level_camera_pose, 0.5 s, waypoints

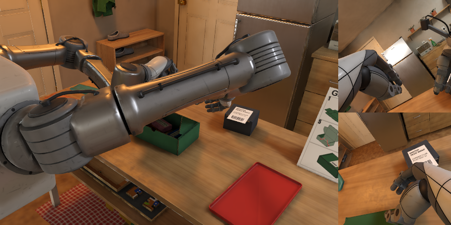R 145 536 1003, -69 58 44, 71 42 56, 46, tips 14 20 134, 25 82 135, 6 82 135, -11 82 131. L 22 430 966, 38 74 55, -43 67 -61, 0, tips 18 -46 134, 25 -59 135, 6 -61 135, -11 -55 131. Base. Camera 700, 1 50 86, 100 -3 0
R536634501431558544571542556046t500500500i500500500m500500500r500500500 L506607491538574555457567439000t500500500i500500500m500500500r500500500 B500500500

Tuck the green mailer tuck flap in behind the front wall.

R526640511430552549572554544046i500499500 L505608492539574555457567440000t503475488i497516494m500510496r500499500
